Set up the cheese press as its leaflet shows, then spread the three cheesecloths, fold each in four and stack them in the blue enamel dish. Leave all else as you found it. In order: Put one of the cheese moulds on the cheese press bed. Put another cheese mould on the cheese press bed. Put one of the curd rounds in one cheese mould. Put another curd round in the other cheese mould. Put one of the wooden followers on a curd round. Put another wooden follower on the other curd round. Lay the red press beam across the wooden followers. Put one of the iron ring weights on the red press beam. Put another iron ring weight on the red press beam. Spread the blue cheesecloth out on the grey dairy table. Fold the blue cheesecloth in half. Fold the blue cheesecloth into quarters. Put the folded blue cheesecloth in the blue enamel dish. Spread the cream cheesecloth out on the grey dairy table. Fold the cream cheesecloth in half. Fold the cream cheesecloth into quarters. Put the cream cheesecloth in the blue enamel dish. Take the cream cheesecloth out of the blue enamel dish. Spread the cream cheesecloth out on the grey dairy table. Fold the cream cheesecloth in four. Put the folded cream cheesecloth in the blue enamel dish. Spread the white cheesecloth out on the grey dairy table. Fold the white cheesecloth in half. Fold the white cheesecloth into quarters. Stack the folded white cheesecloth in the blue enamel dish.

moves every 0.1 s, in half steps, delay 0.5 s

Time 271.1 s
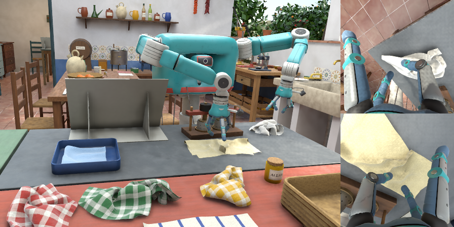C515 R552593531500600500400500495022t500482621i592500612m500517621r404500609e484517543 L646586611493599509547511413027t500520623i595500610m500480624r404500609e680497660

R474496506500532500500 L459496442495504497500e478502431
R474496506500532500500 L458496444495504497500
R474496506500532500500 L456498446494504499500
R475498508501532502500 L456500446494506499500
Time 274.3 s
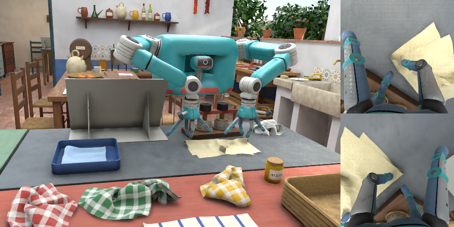C515 R525603539500600500477500597027t500479623i591500613m500520623r403500608e459518543 L585602551500600500533500405027t500520623i595500610m500480624r404500609e636518593

L500500502
Lt500501500
hold
Rt500499501
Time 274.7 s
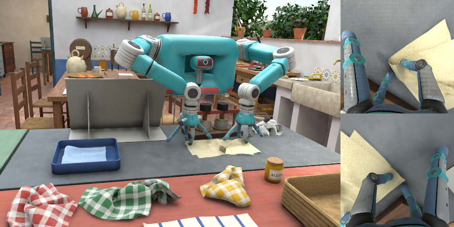C515 R525608539500600500477500597027t500479623i591500613m500520623r403500608e460521543 L585608551500600500533500406027t500520623i595500610m500480624r404500609e634522592

Rt500503501i505500496m500496500 Lt500496500i501500499m500505499
Rt500504501m500495500 Lm500506499
Rt500505500m500495500 Lt500495500
Rt500505500m500494500 Lt500495500m500505500
Rt500505500m500494500 Lt500495500m500504500
Rt500505500m500494500 Lt500495500m500504500
Rt500505500m500493499 Lt500495500m500505500
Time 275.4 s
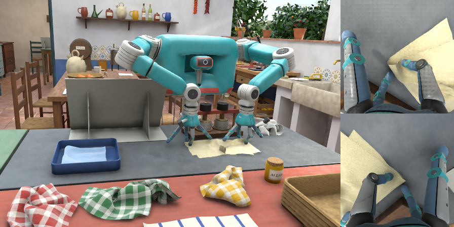C515 R525608539501600500477500597024t500481623i593500612m500519623r403500608e460521543 L585608551500600500533500406024t500519623i595500610m500482623r404500609e634522592

Rt500505500m500493499 Lt500495500m500505500
Rt500505500m500494499 Lt500495500m500505500
Rt500505500m500494500 Lt500495500m500505500
Rt500505500m500493501 Lt500495500m500506500
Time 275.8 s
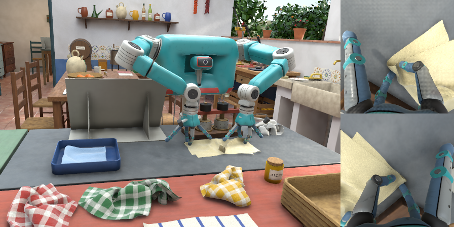C515 R525608539501600500477500597013t500487623i596500609m500514624r403500608e460521543 L585608551500600500533500406012t500513623i594500610m500487623r404500609e634522592

Rm500492501 Lt500495500m500508501
Rt500508496m500486495r501500501 Lt500494499m500509500
Rt500521486i498500502m500471478r504500504 Lt500495498m500506497
Rt500531475i495500504m500459460r505500504 Lt500483490i501500499m500524486r502500502
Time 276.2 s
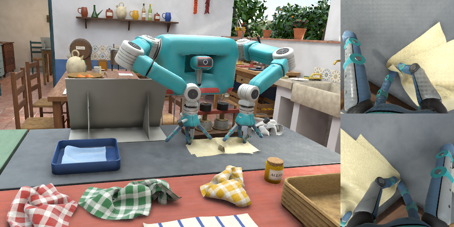C515 R525608539501600500477500597002t500493623i596500609m500508624r403500608e460521543 L585608551500600500533500406003t500508623i594500610m500491624r404500609e634522592

Rt500533472i493500506m500456454r505500504 Lt500473480i498500501m500540470r504500504
Rr505500504 Lt500467471i496500504m500548454r505500504
Ri495500504r505500504 Li494500504m500548454r506500504
R498504500i495500504r505500504 Li495500503m500547453r505500504
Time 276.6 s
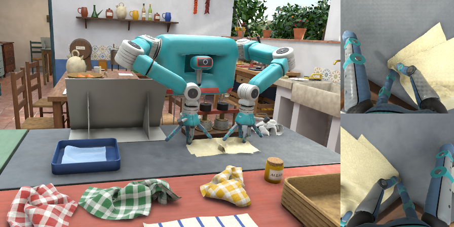C515 R525608539501600500477500597000t500492625i596500609m500505627r404500608e460521543 L585607551500600500533500406000t500507626i594500610m500494627r404500609e634522592

Rr506500504 Li495500503r506500504
Ri497500502r505500503 Li494500504r506500504
R498502500 Li494500503r506500504
R498494500r504500502 L502494500i494500503r506500503
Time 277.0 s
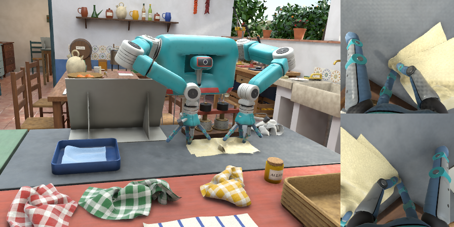C515 R525608539501600500477500597000t500493625i590500614m500506626r409500613e460521543 L584607551500600500533500406000t500507625i590500614m500495627r408500612e634522592

R498482500i499500501r505500502 L502482499500502500500i495500503r505500503
R500468498i498500501r505500502 L500468498i495500503r504500502e499476498
R500458498i499500501r505500502 L499460498500504500500r504500502
R499458494r504500502 L501460496500506500500i498500501
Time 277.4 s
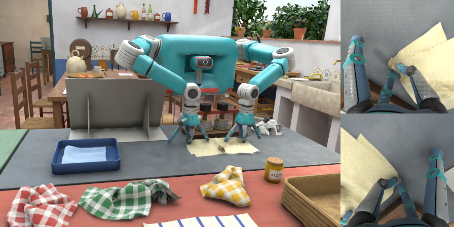C515 R525608539501600500477500597000t500493625i585500617m500506626r416500618e460521543 L584607551500600500533500406000t500507625i584500618m500495627r415500617e634522592

R500464490i502500498 L501466494i499500500r503500501
R500472490 L501470494500504500500r503500501
R499478494 L501478496i499500500
hold
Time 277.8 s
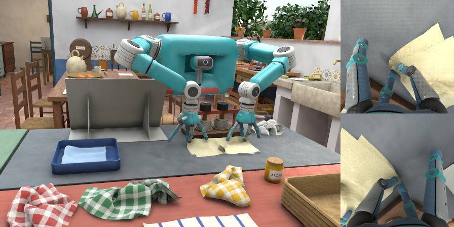C515 R525603539500600500477500597000t500493625i583500619m500506626r422500620e459517543 L585603550500600500532500405000t500507625i578500621m500495627r420500620e635518592

L502494500
hold
hold
hold
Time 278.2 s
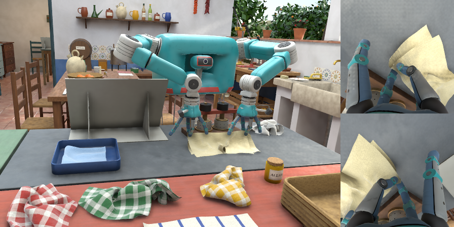C515 R525597537500600500477500597000t500493625i581500620m500506626r425500622e458514543 L585597549499600500529500404000t500507625i576500622m500495627r424500622e636514593

hold
R500494500 L498496500
R500484492 L499486494498502500500
R502472484 L503472488
